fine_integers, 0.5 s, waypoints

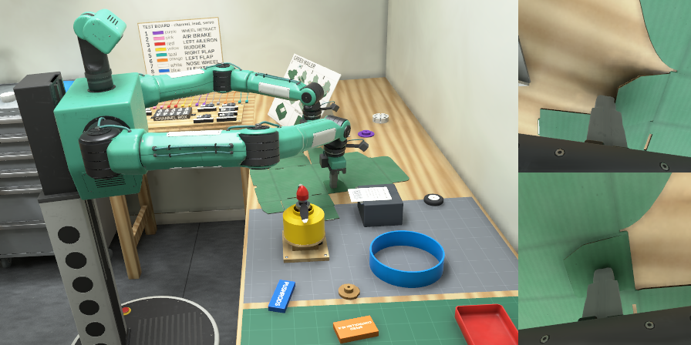R 730 -49 19, -1 13 -99, 0 -99 -13, 0. L 728 224 35, 1 1 -100, 0 -100 -1, 0. Base. Camera 347 -1496 809, 9 89 -44, 99 -13 -7
73011,-4889,1918,-30092,0,137,0,72789,22398,3533,-31353,-49,-97,0,0,0,0

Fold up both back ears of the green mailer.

72956,-4780,1217,-30072,-14,246,0,72914,16885,5726,-31945,-96,-96,0,-7,0,1
